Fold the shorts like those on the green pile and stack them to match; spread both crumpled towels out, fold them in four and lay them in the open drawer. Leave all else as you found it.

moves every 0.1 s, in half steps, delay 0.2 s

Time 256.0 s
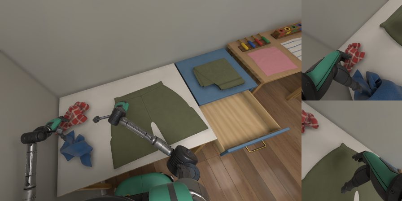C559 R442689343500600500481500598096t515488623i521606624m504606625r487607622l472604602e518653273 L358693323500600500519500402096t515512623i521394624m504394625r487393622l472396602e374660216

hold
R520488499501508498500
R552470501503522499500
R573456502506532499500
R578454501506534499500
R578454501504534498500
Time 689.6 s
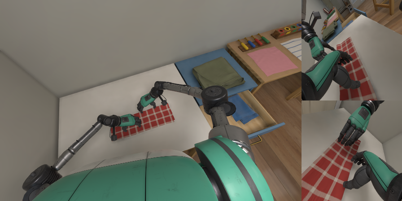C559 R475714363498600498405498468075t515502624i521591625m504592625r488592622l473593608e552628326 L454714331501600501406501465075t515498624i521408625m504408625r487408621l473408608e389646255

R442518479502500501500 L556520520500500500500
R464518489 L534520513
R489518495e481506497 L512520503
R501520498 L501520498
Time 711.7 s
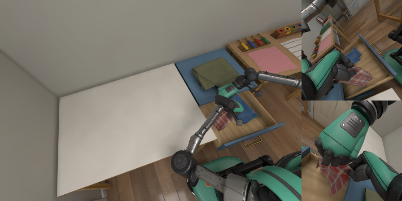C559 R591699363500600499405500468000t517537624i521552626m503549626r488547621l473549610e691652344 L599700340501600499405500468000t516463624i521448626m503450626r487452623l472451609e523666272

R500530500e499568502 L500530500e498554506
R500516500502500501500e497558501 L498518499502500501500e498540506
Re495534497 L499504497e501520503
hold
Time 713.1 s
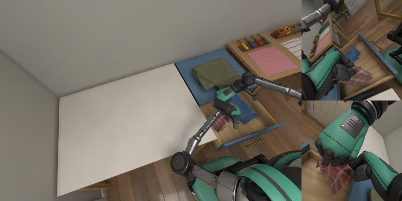C559 R591706363500600500405500468000t517537624i521552626m503549626r488547621l473549610e690671344 L599707340500600500405500468000t516463624i521448626m503450626r487452622l472451609e523681273

R484516495499500502500 L484516495499500502500
R484516495 L484514495499500502500
R484516495 L486516493498500503500
R484514495501502503500 L486516493
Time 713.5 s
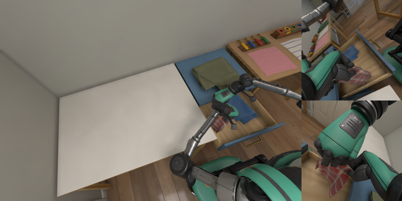C559 R589709363499600499405499468000t517537624i521552626m503549626r488547621l473549610e688672344 L596709339499600500405499468000t516463624i521448626m503450626r487452622l472451609e522681271

R486514496 L484516495499500504500
R486516496498500503500 L487514494
R494514498497500505500 L497514498498500506500
R504512501497500508500 L504512501497500508500
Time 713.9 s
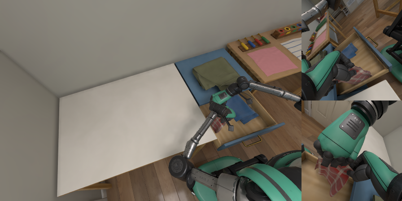C559 R585712362498600500405498469000t517537624i521552626m503549626r488547621l473549610e686673343 L593713338497600499405496469000t516463624i521448626m503450626r487452622l472451609e521681269

R511512505499500509500 L511512502496500509500
R512512503498500511500 L512512503496500509500
R517512507495500511500 L517512507496500509500
R523512508495500511500 L524512506497500512500
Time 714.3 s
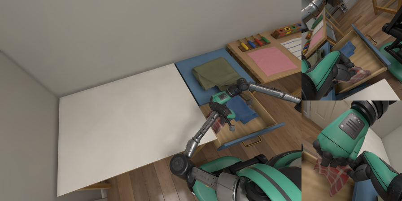C559 R586715362492600498405492469000t517537624i521552626m503549626r488547621l473549610e688676342 L594716338491600497405491469000t516463624i521448626m503450626r487452622l472451609e522681271

R529514510494500513500 L528514509496500514500
R529514510496500514500 L529514510496500514500
R531516511497500512500 L532516509497500512500
R531518511495500511500 L532516509497500512500
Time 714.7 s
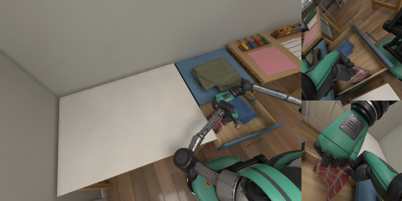C559 R591717363483598494407482469000t517537624i521552626m503549626r488547621l473549610e693679339 L598719340482598493407481469000t516463624i521448626m503450626r487452622l472451609e527682277

R533520512495500511500 L531518511495498511500
R531520511496500509500 L533518512496500509500
R529520510497500508500 L529520510497500508500
R526522508498500506500 L526520508
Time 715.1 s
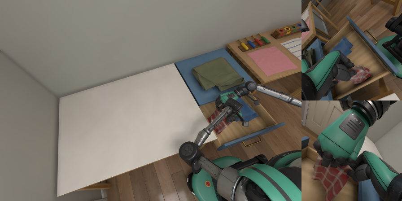C559 R597721366475596492408473470000t517537624i521552626m503549626r488547621l473549610e700681335 L605722342474596490409472470000t516463624i521448626m503450626r487452622l472451609e534683285

R525522509497500505500 L524522506499500504500
R523522508498500503500 L524522506499500504500
R523522508498500503500 L523520508499500504500
R522520507498500503500 L522520507499500504500
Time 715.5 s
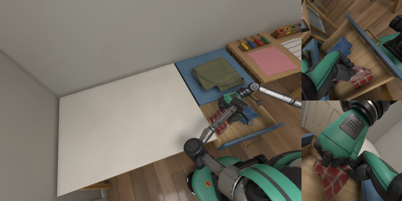C559 R603726367470595490410468471000t517537624i521552626m503549626r488547621l473549610e703683332 L610727344469595489410468470000t516463624i521448626m503450626r487452622l472451609e540683289

R514512504 L514512504
hold
hold
R500500500
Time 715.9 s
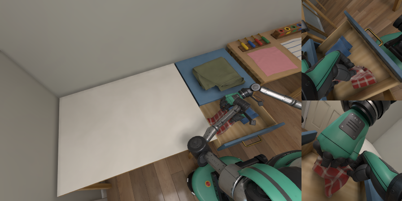C559 R606729369468594489410466471000t517537624i521552626m503549626r488547621l473549610e705685330 L614730345467594489411465470000t516463624i521448626m503450626r487452622l472451609e544684291

hold
hold
R517498507502500497500 L518498505501500496500
R533496512503500495500 L534496510503500492500
R541494515503500492500 L542496513503500492500
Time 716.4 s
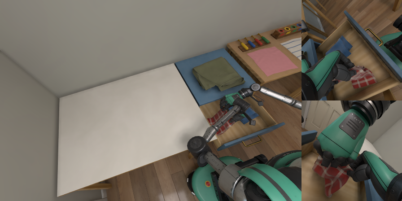C559 R606729369468594489410467471000t517537624i521552626m503549626r488547621l473549610e705685330 L614730345467594489411466470000t516463624i521448626m503450626r487452622l472451609e544684291

R542496513503500492500 L543496514503500492500
R541496515504500491500 L543496514504500491500
R542498516502500489500e521480504 L542498513504500491500
R542498516502500489500e519480503 L542498513504500491500
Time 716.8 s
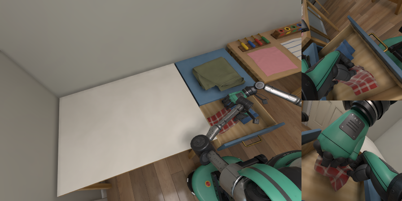C559 R614728371473596491409472470000t517537624i521552626m503549626r488547621l473549610e709682330 L622730348473596490409471470000t516463624i521448626m503450626r487452622l472451609e549685293

R543500514503500492500e519482500 L543498514504498491500
R543500514503498492500 L543498514504498491500
R542498516504500491500 L543498514504500491500
R541496515504500491500 L541498515504500491500
